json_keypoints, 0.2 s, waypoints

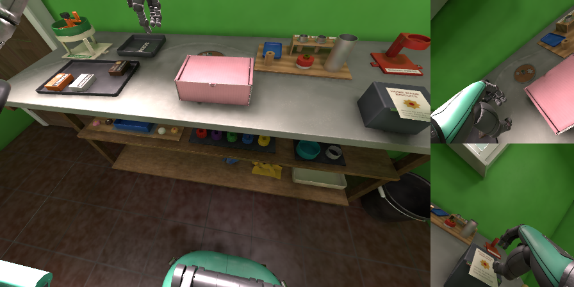R 524 -382 137, 73 -8 -68, 68 -7 73, 34, tips 15 22 125, 23 71 125, 6 71 125, -10 40 66, -21 39 60. L 669 282 193, -1 0 -100, -100 0 1, 34, tips 15 -22 124, 24 -71 125, 6 -71 125, -10 -40 66, -21 -39 60. Base. Head 10 41. Camera 176 15 362, 58 13 -80, 17 -98 -4
{"right": {"points": [437.1, -372.1, 219.2, 505.8, -379.7, 117.4, 542.5, -383.6, 156.8], "thumb": [15.2, 22.3, 124.6], "index": [23.5, 71.4, 125.2], "middle": [6.4, 71.3, 125.5], "ring": [-9.5, 39.9, 66.2], "little": [-21.3, 39.3, 59.9]}, "left": {"points": [669.9, 281.6, 313.0, 641.7, 281.6, 193.3, 696.1, 281.4, 192.8], "thumb": [15.2, -21.9, 124.1], "index": [23.6, -71.5, 125.4], "middle": [6.4, -71.2, 125.1], "ring": [-10.0, -40.1, 66.0], "little": [-20.9, -38.9, 59.5]}, "base": [0.0, 0.0, 0.000], "head": [0.174, 0.714]}

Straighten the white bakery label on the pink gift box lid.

{"right": {"points": [408.8, -369.8, 180.3, 492.1, -378.4, 90.2, 522.6, -381.3, 135.2], "thumb": [15.3, 22.0, 124.6], "index": [23.4, 71.2, 125.2], "middle": [6.4, 71.5, 125.5], "ring": [-9.6, 39.9, 65.6], "little": [-21.1, 39.4, 60.0]}, "left": {"points": [670.0, 281.4, 313.0, 641.7, 281.5, 193.2, 696.5, 281.3, 192.8], "thumb": [15.2, -21.4, 124.1], "index": [23.7, -71.4, 125.4], "middle": [6.0, -71.3, 125.2], "ring": [-10.3, -41.0, 65.2], "little": [-21.5, -39.7, 58.7]}, "head": [0.179, 0.711]}
